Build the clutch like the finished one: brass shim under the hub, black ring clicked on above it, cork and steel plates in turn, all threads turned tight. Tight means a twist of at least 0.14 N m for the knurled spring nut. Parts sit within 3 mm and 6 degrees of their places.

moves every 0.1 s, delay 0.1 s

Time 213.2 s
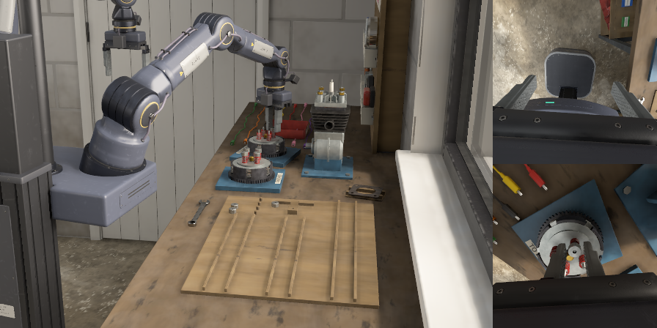C518 R519644779500600500578500437025e475559719 L410596750500600500594500467110e342515718

R499499499500445500500
R499499500500445500500
R499499500500445500500
R499499499500445500500
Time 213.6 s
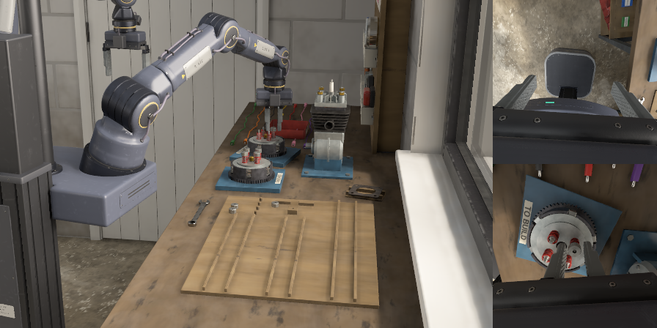C518 R519644779500600500599500513025e479559717 L410596750500600500594500467110e342515718

R499499499500446500500
R499499499500445500500
R498499499500445500500
R498499499500444500500
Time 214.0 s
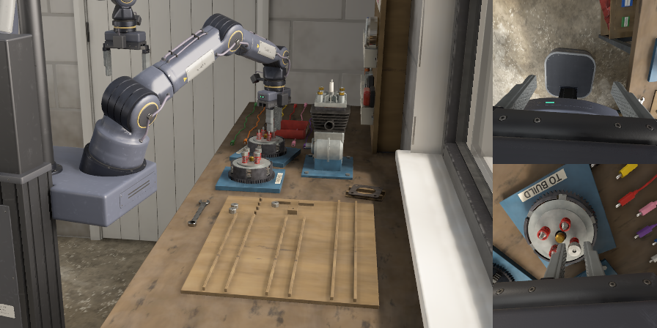C518 R519644779500600500560500580025e481560715 L410596750500600500594500467110e342515718

R499499499501444500500
R499499500501445500500
R499499499500445500500
R498498500500449500500
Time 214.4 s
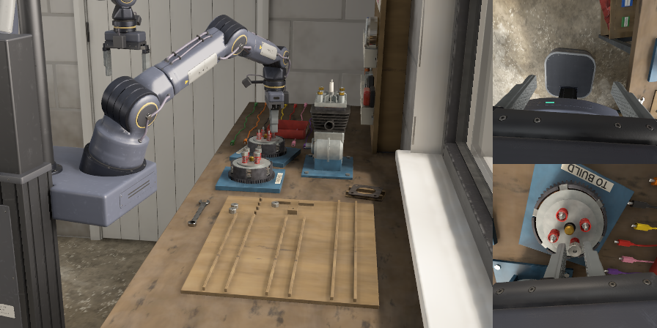C518 R519644779500600500481500598025e484561713 L410596750500600500594500467110e342515718

R499499499500467500500
R499499499500488499500
hold
R499498500500500500475
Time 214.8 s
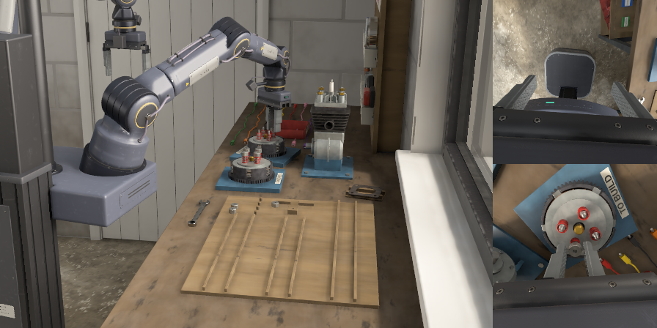C518 R519644779500600500437500578025e486562712 L410596750500600500594500467110e342515718

hold
hold
hold
hold
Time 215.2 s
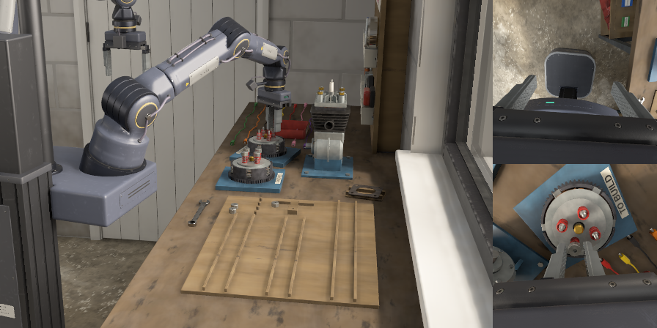C518 R519644779500600500437500578024e486562712 L410596750500600500594500467110e342515718

hold
hold
hold
R498499499501523500500
R498499499501547500500
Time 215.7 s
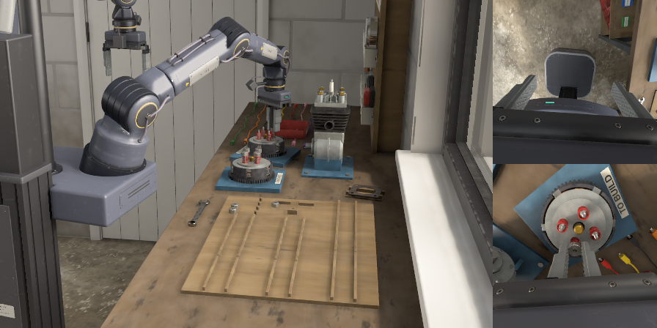C518 R519644779500600500439500579018e486562712 L410596750500600500594500467110e342515718

R498499499500557500500
R499499500500556500500
R499499500500557500500
R498499500500556500500
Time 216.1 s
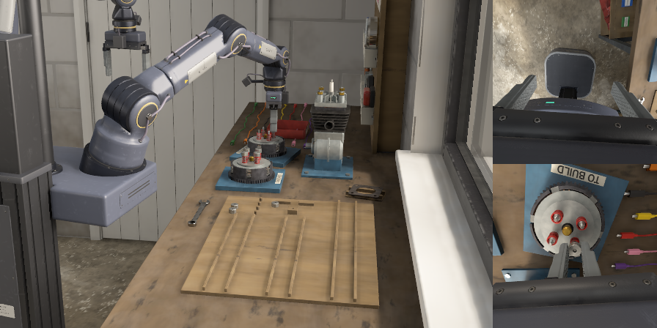C518 R519644779500600500517500599018e483561713 L410596750500600500594500467110e342515718

R498499500500557500500
R499499500500557500500
R499499500500558500500
R499499500500556500500e490499508
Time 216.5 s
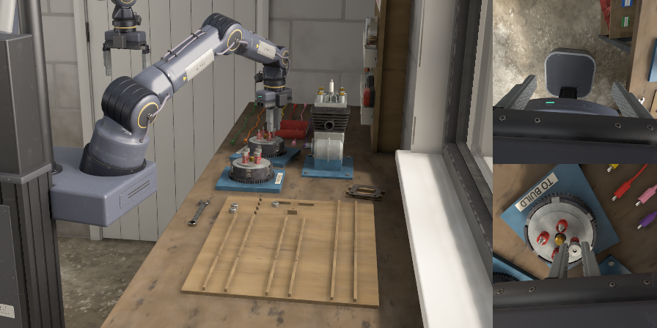C518 R519644779500600500584500554018e481560715 L410596750500600500594500467110e342515718

R499499500500557499500
R499499500500557499500
R499499500500557500500
R499499500500557500500
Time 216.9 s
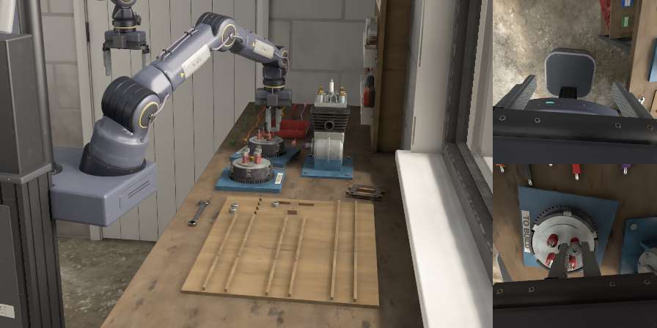C518 R519644779500600500596500473018e477559718 L410596750500600500594500467110e342515718

R500499500500557500500
R500499499501558499500
R500499499501557499500
R500499499500557500500
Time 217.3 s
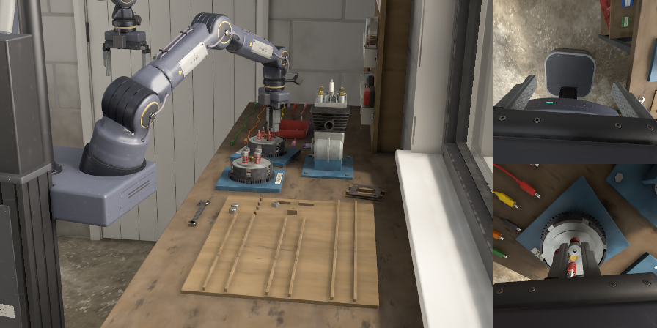C518 R519644779500600500545500411018e474558721 L410596750500600500594500467110e342515718

R500499500500556500500
R500499499500558500500
R500499499500557499500
R500499499500558499500
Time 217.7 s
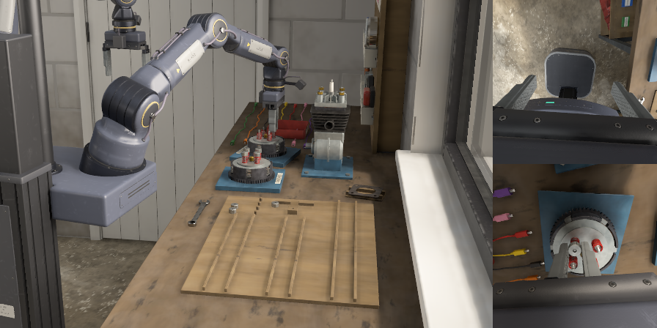C518 R519644779499600500464500407018e471559723 L410596750500600500594500467110e342515718

R500499499500557499500
R500499499500557500500
R499499499500557500500
R499499499500557499500
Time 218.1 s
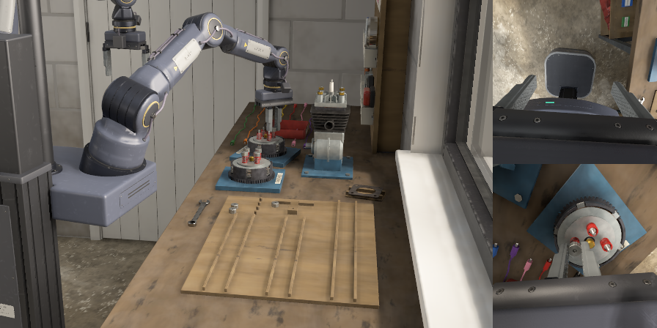C518 R519644779500600500407500464018e468560725 L410596750500600500594500467110e342515718

R499499499500557499500
R499499499500552500510
R499499499500533500507
R499499499500512500500
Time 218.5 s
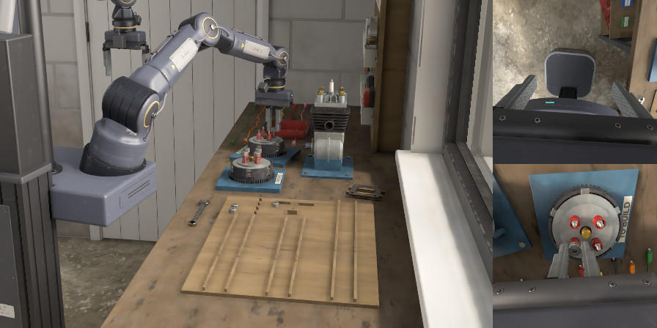C518 R519644779500600500408500540018e465561728 L410596750500600500594500467110e342515718

hold
R499499499500496500500
R499499499500477500500
R499499499500456500500
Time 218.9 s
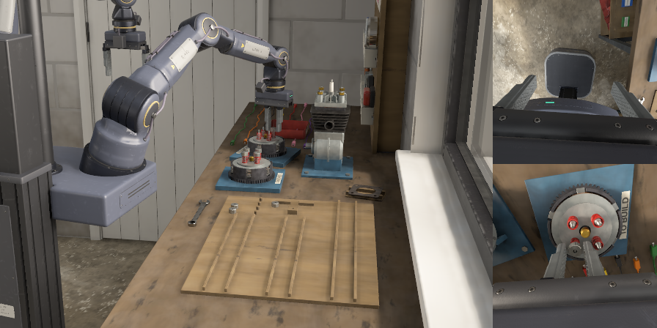C518 R519644779500600500408500539025e465561728 L410596750500600500594500467110e342515718

R499499499500446499500
R499499499500443499500
R499499500500444500500
R499499500500443500500
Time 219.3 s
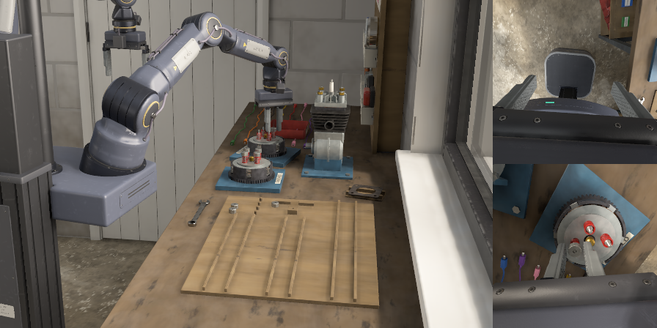C518 R519644779500600500407500462025e467559726 L410596750500600500594500467110e342515718

R499499499500443500500
R499499499500444500500
R499498499500442500500e505501497
R499498499500443500500
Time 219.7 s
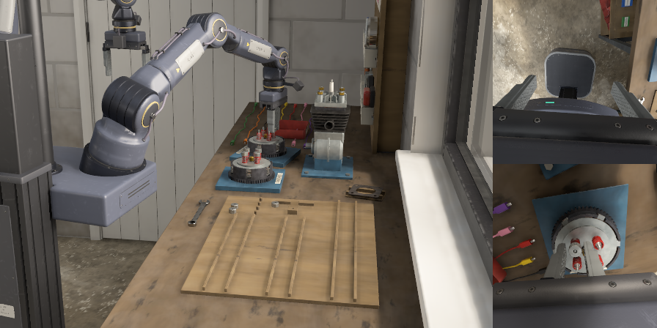C518 R519644779500600500466500406025e470559723 L410596750500600500594500467110e342515718

R498499499500444500500
R499499499500443500500
R499499499500442500500
R499499499500443500500
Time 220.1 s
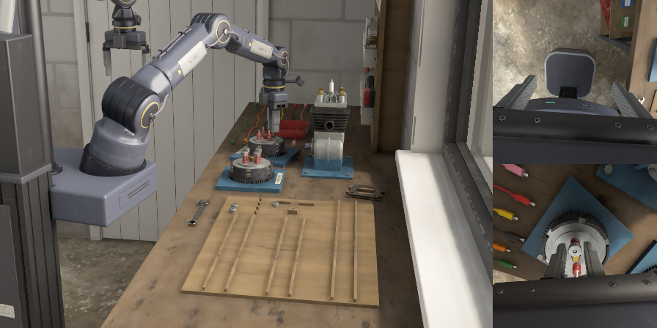C518 R519644779500600500547500412025e473558721 L410596750500600500594500467110e342515718

R499499500500444500500
R499498499500443500500
R499498499500443499500
R499499499500443499500
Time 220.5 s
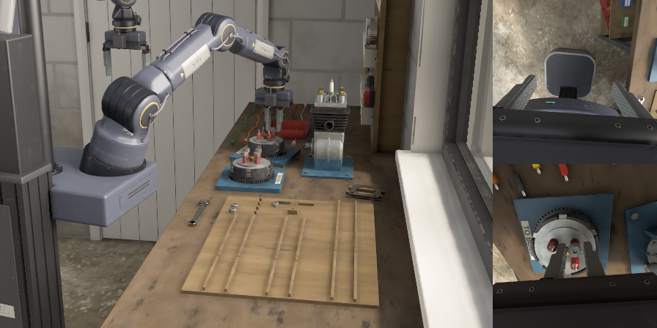C518 R519644779500600500597500475025e476559719 L410596750500600500594500467110e342515718

R498499500500443500500
R499499499500443500500
R499499499500443500500
R499499499500442500500
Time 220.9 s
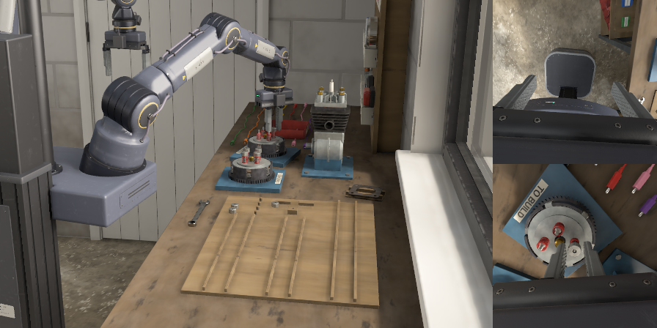C518 R519644779500600500584500555025e479559716 L410596750500600500594500467110e342515718

R499499500500443500500
R499499500500444500500
R499499499500444499500
R499499499500443499500
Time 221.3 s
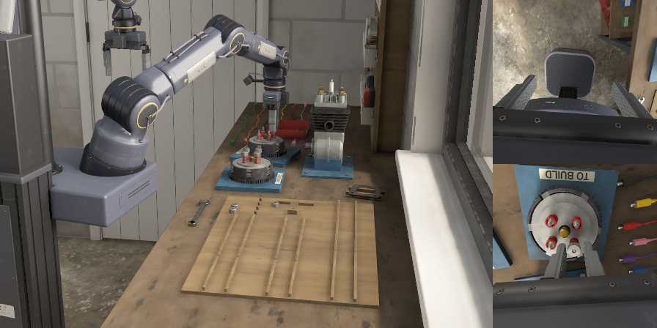C518 R519644779500600500515500599025e482561714 L410596750500600500594500467110e342515718

R498499499500444500500
R499499499500448500500
R499499499500466500500
hold
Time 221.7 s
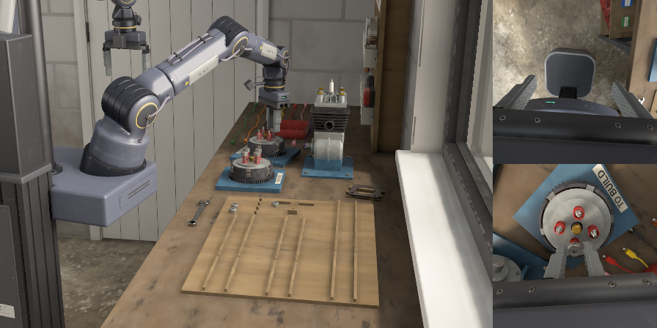C518 R519644779500600500442500581025e485562712 L410596750500600500594500467110e342515718

hold
R498499500501500500475
hold
R499498500500500500500
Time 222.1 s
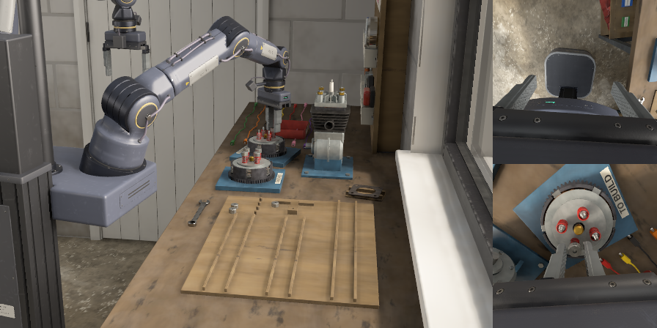C518 R519644779500600500438500578025e485562712 L410596750500600500594500467110e342515718

hold
hold
hold
R499498499500523500500
R499498499500547500500
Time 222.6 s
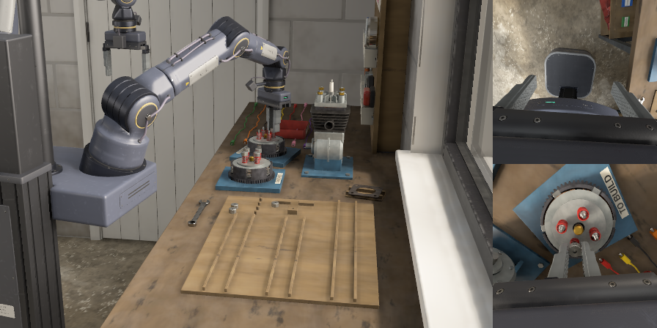C518 R519644779500600500438500578018e485562712 L410596750500600500594500467110e342515718

R499498499500557500500
R499498499500556499500
R499498500500557499500
R499498500500556500500
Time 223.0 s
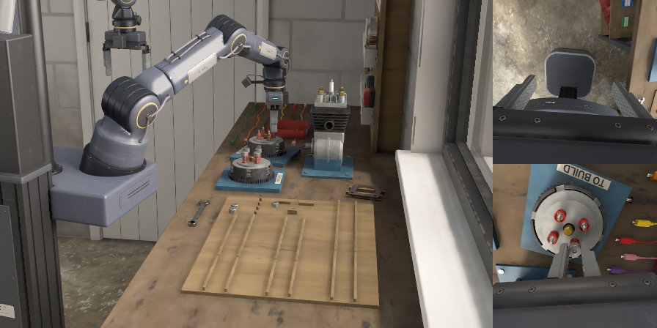C518 R519644779500600500508500600018e483561713 L410596750500600500594500467110e342515718

R499498500500557500500
R499498500500556500500
R499498499500557500500
R499498499500558500500
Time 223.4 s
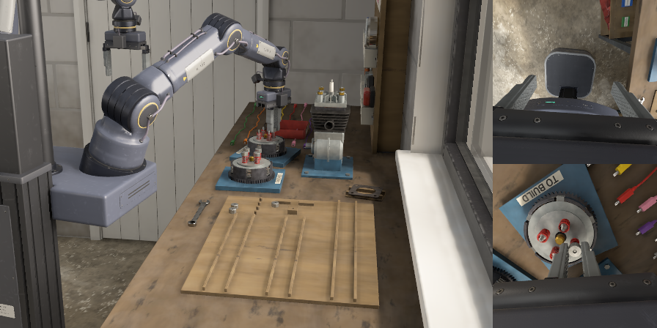C518 R519644779500600500578500562018e480560716 L410596750500600500594500467110e342515718

R499498499500557500500
R499498500500557500500
R499498500500557500500
R499498500500558500500
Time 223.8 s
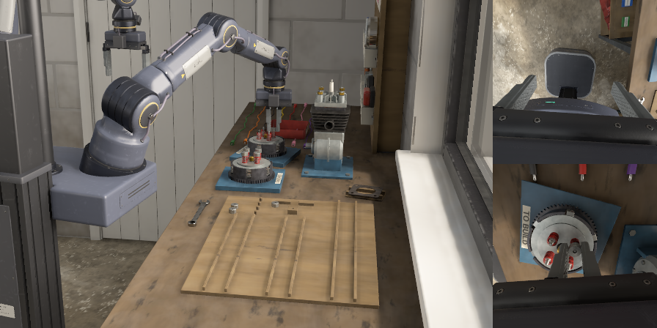C518 R519645779500600500599500483018e477559718 L410596750500600500594500467110e342515718

R499498499500557500500
R499498499500557500500
R499499499500557500500
R499499500500558500500
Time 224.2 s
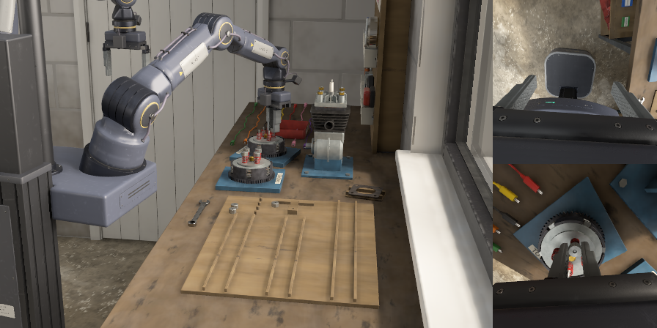C518 R519645779500600500554500416018e474559720 L410596750500600500594500467110e342515718

R499499500500557500500
R499499500500557499500
R499499499500556499500
R499499499500556500500
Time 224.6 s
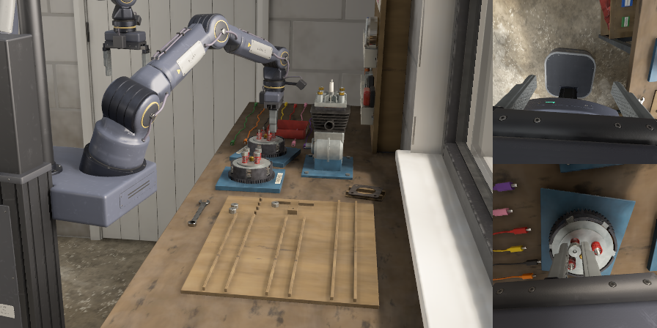C518 R519645779500600500472500404018e471559723 L410596750500600500594500467110e342515718

R499499499500557500500
R499499500500558499500
R499499500500556499500
R499499499500558500500e490505509
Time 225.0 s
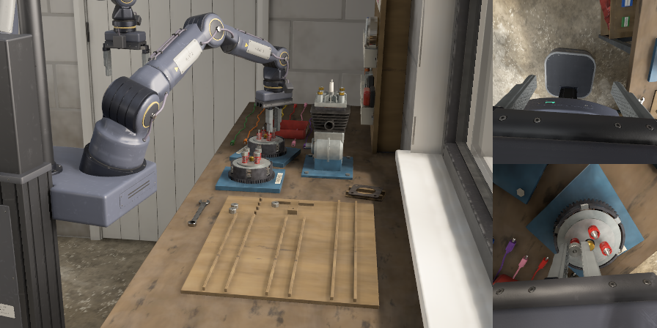C518 R519645779500600500411500455018e468560725 L410596750500600500594500467110e342515718

R499499499501558500500
R499499500500553499510
R499499500500533499507
R499499499500513500500
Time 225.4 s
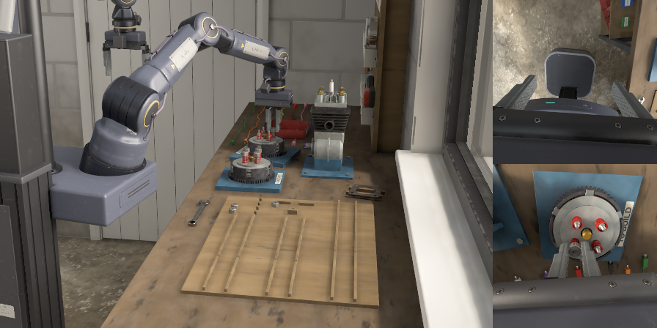C518 R519645779500600500406500535018e464561728 L410596750500600500594500467110e342515719

hold
hold
hold
R499498499500497500500
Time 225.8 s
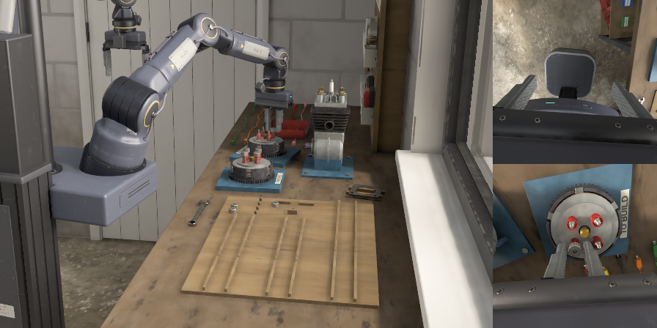C518 R519645779500600500411500545025e464561729 L410596750500600500594500467110e342515719

R499498500500479500500
R499499500500460499500
R499499499500449499500
R499499498500447500500
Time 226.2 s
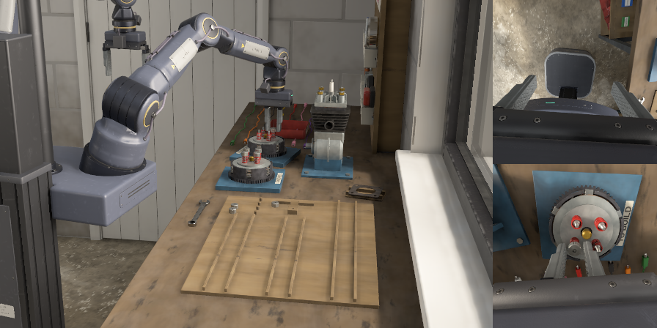C518 R519644779500600500402500518025e465561728 L410596750500600500594500467110e342515718

R500499499500448500500
R500499499500448500500
R499498500500448500500
R499499499500448500500
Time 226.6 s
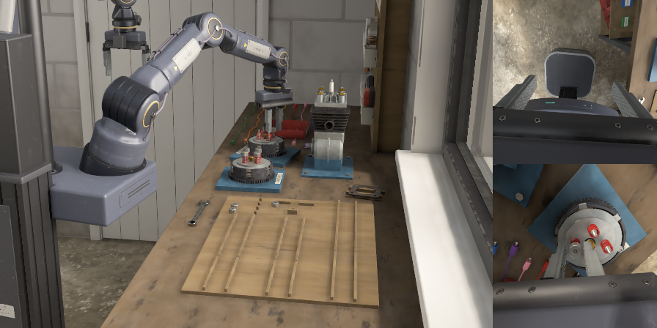C518 R519645779500600500417500444025e468559725 L410596750500600500594500467110e342515718

R499499499500447500500
R499499499500448500500
R499498499500448500500
R499499499500448500500
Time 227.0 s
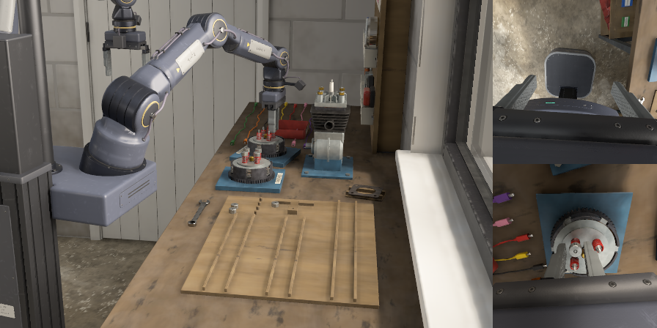C518 R519645779500600500478500402025e471559723 L410596750500600500594500467110e342515718

R498499499500448500500
R499499499500448500500
R499499499500448500500
R499499499500451500500
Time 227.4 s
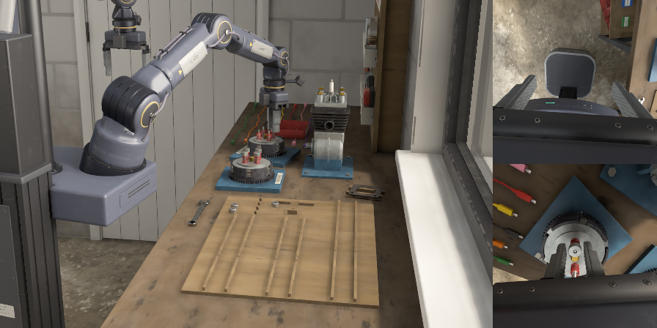C518 R519644779500600500551500414025e474558721 L410596750500600500594500467110e342515718

R499498499500470500500
R498498500
hold
R499499499500500500475
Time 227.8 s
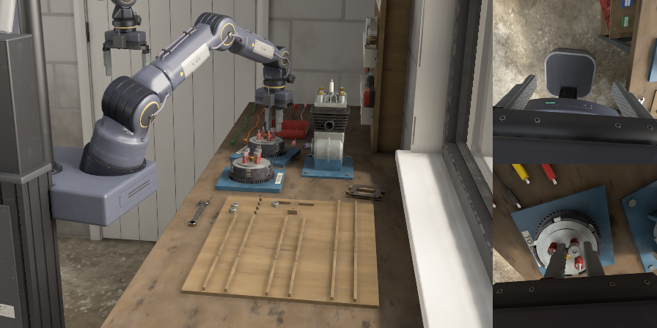C518 R519644779500600500584500446025e476559719 L410596750500600500594500467110e342515718

R499499499
hold
hold
hold
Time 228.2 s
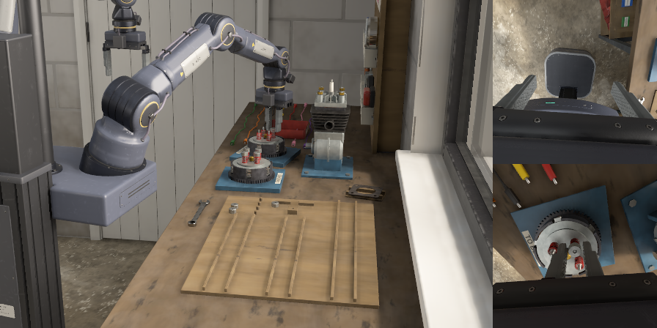C518 R519644779500600500584500447019e476559719 L410596750500600500594500467110e342515718

hold
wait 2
R499499499500521499500
R499499499500542499500
R499499499500551500500
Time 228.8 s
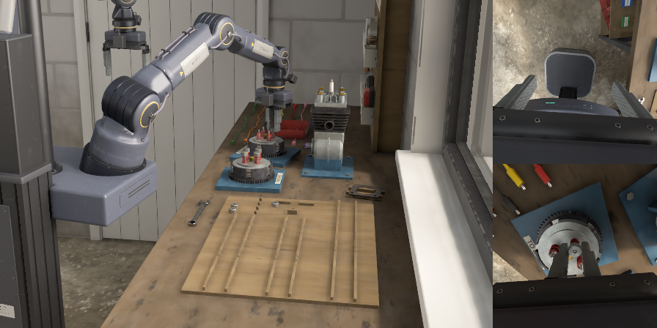C518 R519644779500600500572500431018e475558720 L410596750500600500594500467110e342515718

R499499500500552500500
R499499500500551500500
R499499499500552500500
R498499499501552500500
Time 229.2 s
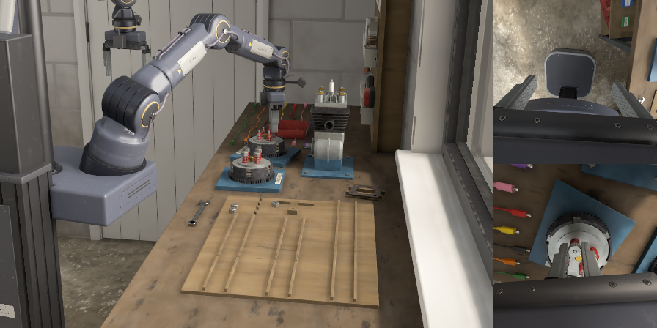C518 R519644779500600500505500400018e473559722 L410596750500600500594500467110e342515719

R498499500500551499500
R499499500500552500500
R499499500500552500500
R499499500500552500500
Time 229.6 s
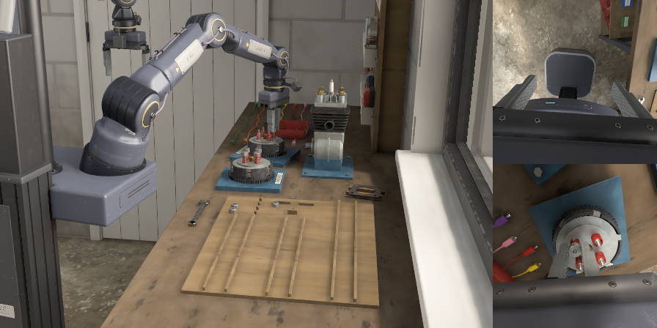C518 R519644779500600500436500423018e470559724 L410596750500600500594500467110e342515718

R499499500500553499500
R499499500500552499500
R500499499500549499500
R499499499501531500500
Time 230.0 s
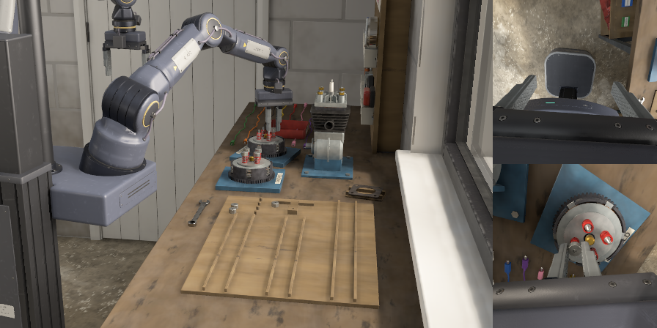C518 R519644779500600500401500489018e467560726 L410596750500600500594500467110e342515719

hold
R499499499500502500500
hold
hold
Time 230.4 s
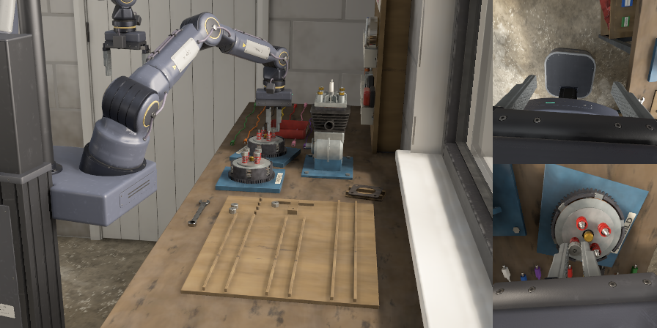C518 R519644779500600500400500507018e466560727 L410596750500600500594500467110e342515718

R499499499500501500510
R499499499500501500507
hold
hold
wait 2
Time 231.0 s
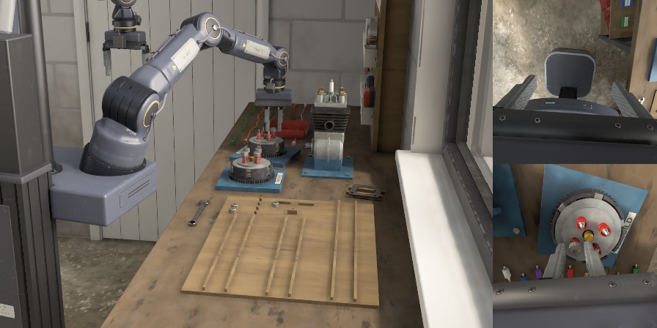C518 R519644779500600500400500508025e466560727 L410596750500600500594500467110e342515718

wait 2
R499491499
R498482497500498500504e494493499
R491474485500489499500e488475492
R482474471500480499500
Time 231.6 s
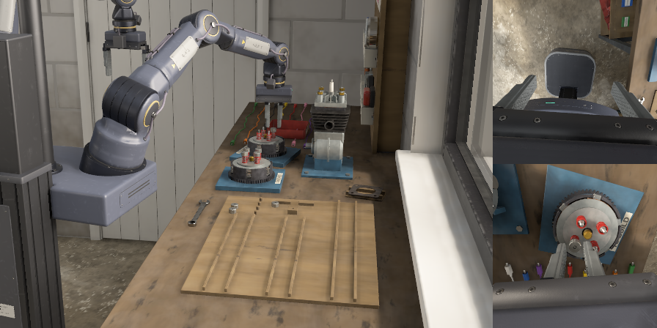C518 R519640778500600500400500505025e465558726 L410596750500600500594500467110e342515718

R475481459500473500500
R473493453500471500500
R477500448499468500500
R484502445499467500500
